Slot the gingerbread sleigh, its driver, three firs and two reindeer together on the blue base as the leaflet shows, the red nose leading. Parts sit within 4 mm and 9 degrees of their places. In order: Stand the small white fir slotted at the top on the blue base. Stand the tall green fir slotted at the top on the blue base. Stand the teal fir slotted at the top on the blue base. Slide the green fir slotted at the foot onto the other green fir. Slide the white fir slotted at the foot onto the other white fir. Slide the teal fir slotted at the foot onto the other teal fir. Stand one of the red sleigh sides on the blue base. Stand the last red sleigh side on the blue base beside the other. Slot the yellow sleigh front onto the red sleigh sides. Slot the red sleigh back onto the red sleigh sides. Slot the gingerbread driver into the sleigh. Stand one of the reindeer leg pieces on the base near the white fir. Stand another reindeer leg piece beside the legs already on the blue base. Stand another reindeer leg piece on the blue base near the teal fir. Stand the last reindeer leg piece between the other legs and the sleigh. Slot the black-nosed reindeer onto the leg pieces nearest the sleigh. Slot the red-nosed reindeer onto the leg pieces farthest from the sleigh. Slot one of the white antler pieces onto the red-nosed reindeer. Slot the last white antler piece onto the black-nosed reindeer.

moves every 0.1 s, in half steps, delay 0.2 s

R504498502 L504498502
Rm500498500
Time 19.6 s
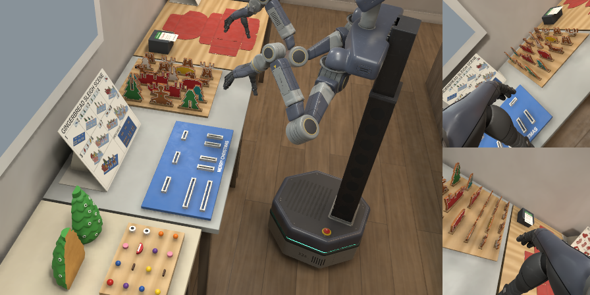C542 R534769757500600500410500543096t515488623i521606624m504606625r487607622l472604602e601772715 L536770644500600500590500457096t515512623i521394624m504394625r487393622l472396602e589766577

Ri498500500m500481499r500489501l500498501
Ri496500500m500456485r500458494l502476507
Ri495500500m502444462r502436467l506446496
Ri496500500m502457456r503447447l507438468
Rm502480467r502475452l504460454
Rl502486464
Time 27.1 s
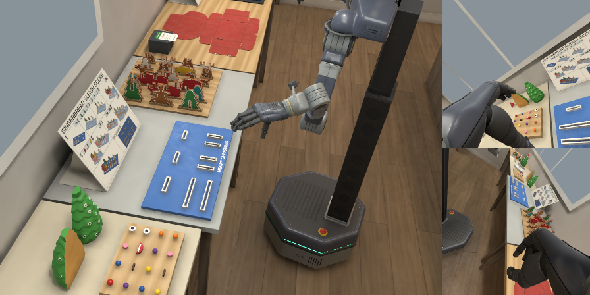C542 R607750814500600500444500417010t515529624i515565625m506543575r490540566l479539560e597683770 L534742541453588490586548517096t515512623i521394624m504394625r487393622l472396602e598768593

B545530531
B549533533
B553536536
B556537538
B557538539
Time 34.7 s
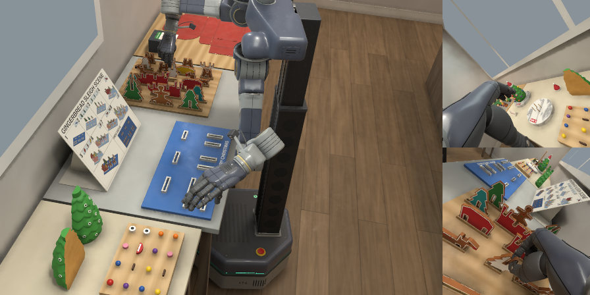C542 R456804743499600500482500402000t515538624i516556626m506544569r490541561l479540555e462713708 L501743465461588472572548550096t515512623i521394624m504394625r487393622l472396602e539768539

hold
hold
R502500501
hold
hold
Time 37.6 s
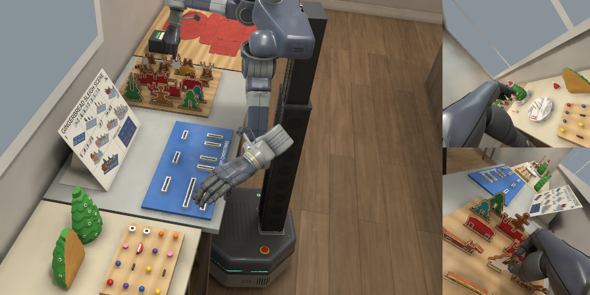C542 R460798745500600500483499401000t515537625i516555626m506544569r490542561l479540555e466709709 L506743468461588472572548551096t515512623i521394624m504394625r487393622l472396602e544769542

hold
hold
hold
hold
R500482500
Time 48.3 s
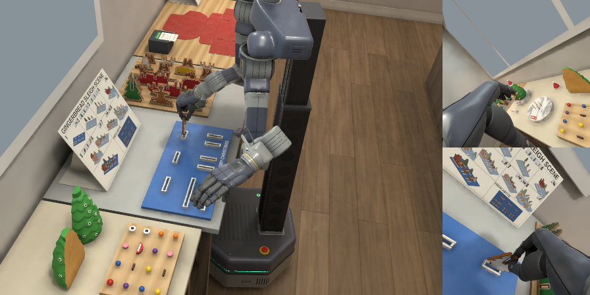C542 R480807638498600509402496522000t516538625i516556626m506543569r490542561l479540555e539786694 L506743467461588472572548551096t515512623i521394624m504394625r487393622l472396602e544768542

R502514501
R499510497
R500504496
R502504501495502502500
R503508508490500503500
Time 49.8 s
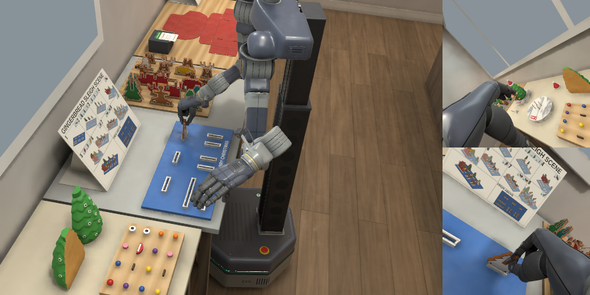C542 R481813639493600497402494519000t515538625i516556627m506543569r490542561l479540555e544785704 L506743467461588472572548551096t515512623i521394624m504394625r487393622l472396602e544768542

Rt501497500i500504499
Rt501496500i500505500
Rt500492500i499509500m500500502r500500502l500500502
Rt499494500i499506500r500498503l500499503
Rm500500502r500498503
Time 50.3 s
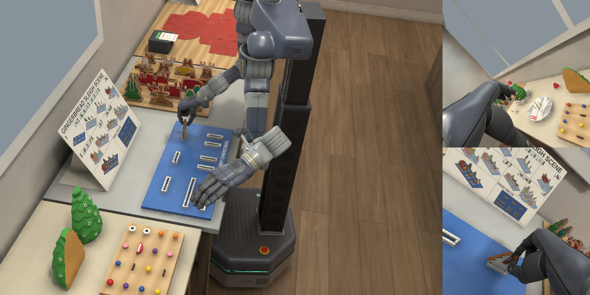C542 R481813639494600497402494519007t516531625i516563626m506543570r490541561l478540556e544785704 L506743467461588472572548551096t515512623i521394624m504394625r487393622l472396602e544768542

Rm500500502r500499503l500499502
Rm500500502
Rm500500502l501500501
R502496501i500499500m500500502r500500501
R501484503m500500502
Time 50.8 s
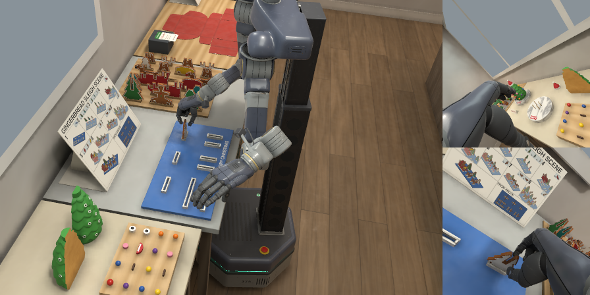C542 R481813639494600497402494519011t515529625i515565626m506543572r490540565l478539559e544785704 L506743467461588472572548551096t515512623i521394624m504394625r487393622l472396602e544768542

R501468503500498500500
R498452506500488500500
R491442511501476498500
R478440523501468498500
R468442532500466500500
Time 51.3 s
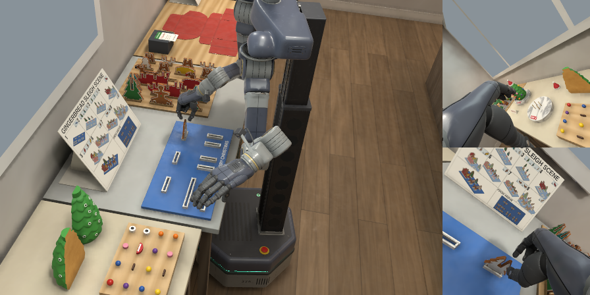C542 R480804640495600497401495510010t515529625i515564626m506543574r490540566l479539559e544786703 L506743467461588472572548551096t515512623i521394624m504394625r487393622l472396602e544768542

R458452539502466501500
R452462545503466499500
R447470550501464498500
R447476552500464500500
R447484552502466501500
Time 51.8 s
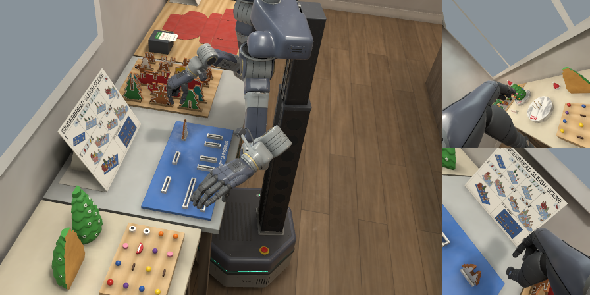C542 R468792651497600496403497478010t515529625i515564626m506543574r490540566l479539559e545786699 L506743468461588472572548551096t515512623i521394624m504394625r487393622l472396602e544768542

R445488551502464501500
R444490553503464499500
R444492553503464499500e436494444
R444496553502464501500e428488449
R445498551502464501500
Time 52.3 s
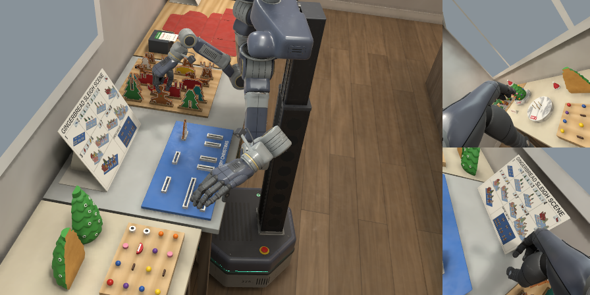C542 R452788665499600497415498447010t515529625i515564626m506543574r490540566l479539559e533785687 L506743468461588472572548551096t515512623i521394624m504394625r487393622l472396602e544768542

R444498553502466501500
R443498555502466501500
R445500555502464501500
R444500553502464501500
R444500553502466501500
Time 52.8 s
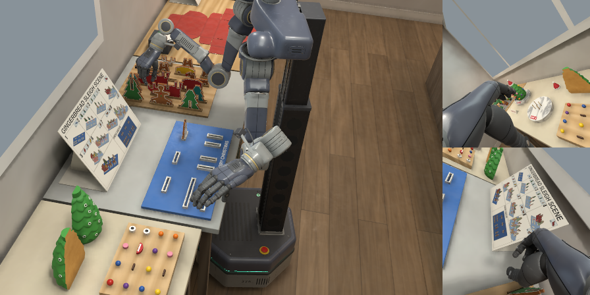C542 R436788679500600498437498422010t515529625i515564626m506543574r490540566l479539559e510779681 L506743467461588472572548551096t515512623i521394624m504394625r487393622l472396602e544769542

R444500553502466501500
R447502552502466501500
R447506552501466503500
R451514547501468503500
R457520541502472501500
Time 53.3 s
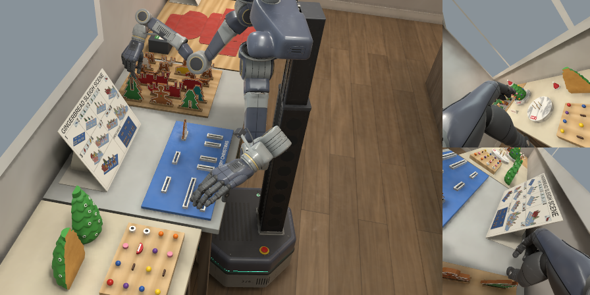C542 R421789693501600499466499406010t515529625i515564626m506543574r490540566l479539559e489767690 L506743467461588472572548551096t515512623i521394624m504394625r487393622l472396602e544768542

R473522528502478501500
R490520515501484503500
R498514506
hold
hold
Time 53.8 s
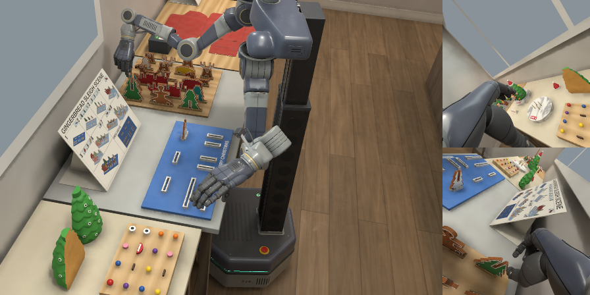C542 R414794699500600500483500401010t515529625i515564626m506543574r490540566l479539559e482760698 L506743468461588472572548551096t515512623i521394624m504394625r487393622l472396602e544768542

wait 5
R504500502
hold
hold
R502498501
R502506501
R502518501
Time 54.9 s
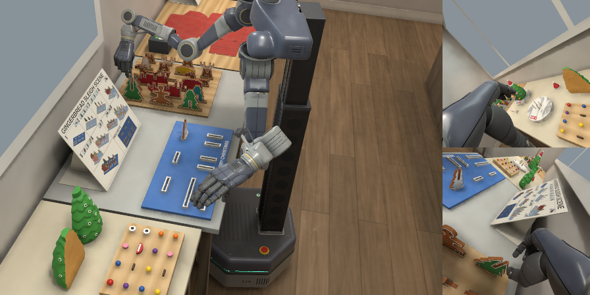C542 R414795699500600500483500401010t515529625i515564626m506543574r490540566l479539559e482760697 L506743468461588472572548551096t515512623i521394624m504394625r487393622l472396602e544768542

R504534502
R503546503
R503548503
R501538503500500500500
R502524501
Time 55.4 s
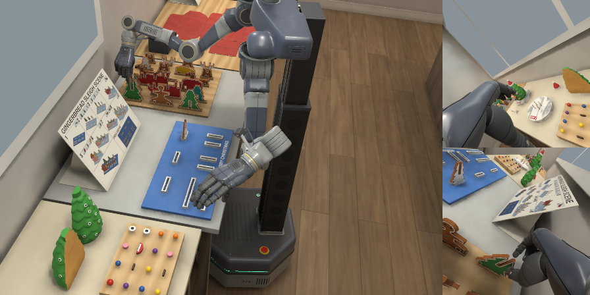C542 R414804699500600500483500401010t515529625i515564626m506543574r490540566l479539559e484762698 L506743468461588472572548551096t515512623i521394624m504394625r487393622l472396602e544768542

hold
hold
Rt500506500i500494500
Ri500493500
Rt500507500i501493500
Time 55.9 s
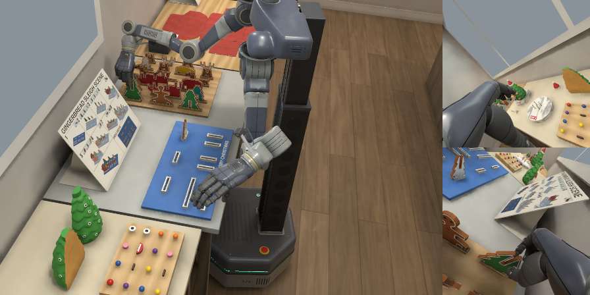C542 R414807699500600500483500401009t515529625i515564626m506543574r490540566l479539559e485762698 L506743467461588472572548551096t515512623i521394624m504394625r487393622l472396602e544768542

R501500503t500506499i501493499
Rt500506499i501493499
Rt500505499i501494499
Rm500500499
Rt501505498i501496498m500500497r500501498l500500498
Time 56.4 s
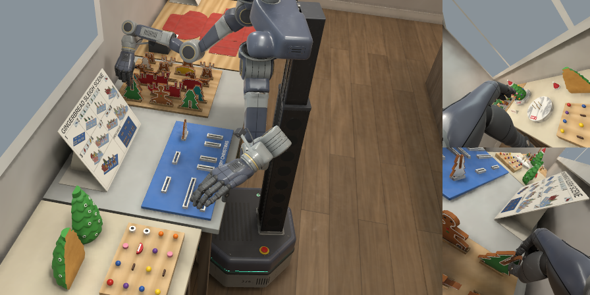C542 R414807699500600500483500401000t515537625i516555626m506543574r490540566l479539559e485762698 L506743467461588472572548551096t515512623i521394624m504394625r487393622l472396602e544768542

R504498502r500500497
R504490502m500500497l500500497
R502476501t500504499m500500497r500500497
R501462503
R501452503l500501499
R502452501
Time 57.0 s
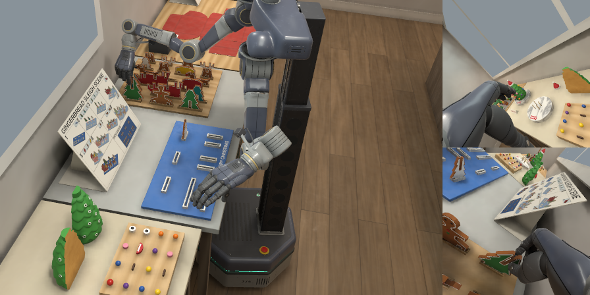C542 R414804699500600500483500401000t515537624i517555625m506544570r490540562l479539556e484762698 L506743468461588472572548551096t515512623i521394624m504394625r487393622l472396602e544768542

R502460501
R504478502
hold
hold
R501500503
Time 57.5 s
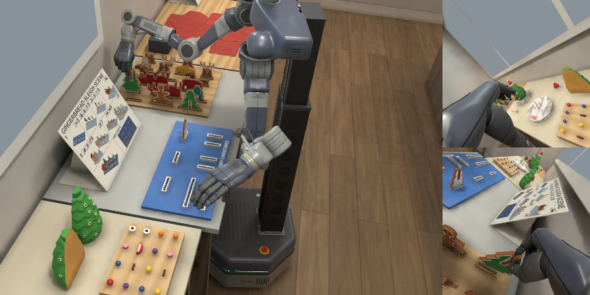C542 R414795699500600500483500401000t515537624i517555625m506543569r490540561l479540555e483760698 L506743467461588472572548551096t515512623i521394624m504394625r487393622l472396602e544768542

hold
R501496503
R502482501
R504464502
R504438502e481478492
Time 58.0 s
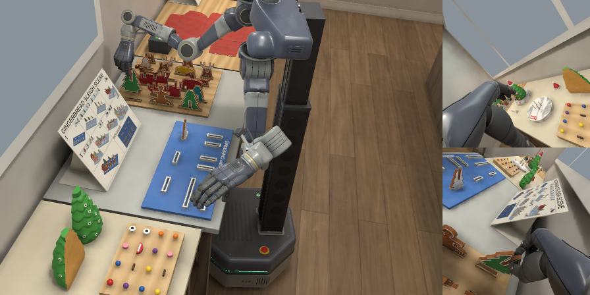C542 R414794699500600500483500401000t515537624i517555625m506543569r490540561l479540555e482760698 L506743468461588472572548551096t515512623i521394624m504394625r487393622l472396602e544768542

R501420503
R502414501
R501416503e484476530
R502414501498504499500e493484566
R505408498498514499500e500484575
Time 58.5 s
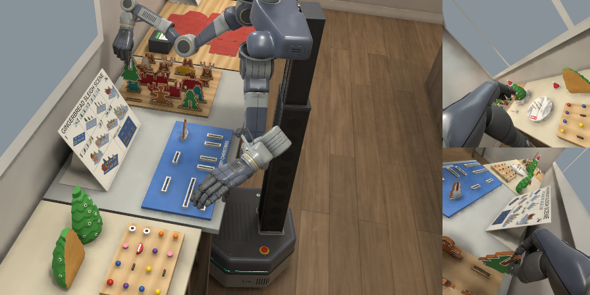C542 R414776698499600500483500401000t515537624i517555625m506543569r490540561l479540555e478753699 L506743467461588472572548551096t515512623i521394624m504394625r487393622l472396602e544769542

R510402487498522499500e500480558
R517402468500524500500e496480537
R524410451500524500500e493484517
R529422434498526499500e494488500 L503500499
R532434422498526499500e495492491
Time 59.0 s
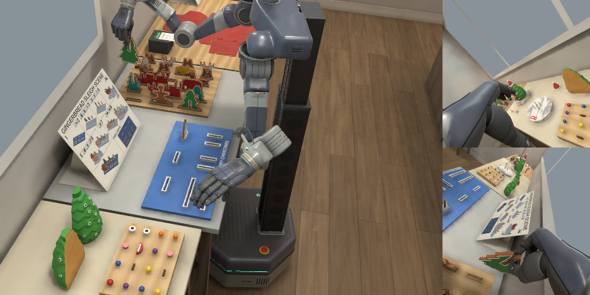C542 R417748692500600501466501406000t515537624i517555625m506543569r490540561l479540555e477749712 L506743468461588472572548551096t515512623i521394624m504394625r487393622l472396602e544769541

R536450415499526502500e497496497
R539462410499526502500e498496504
R539472408498526499500e497492507
R542480407498526499500e493484508
R544488403498524499500t502504499i500496499m500500499r500501499e491478507
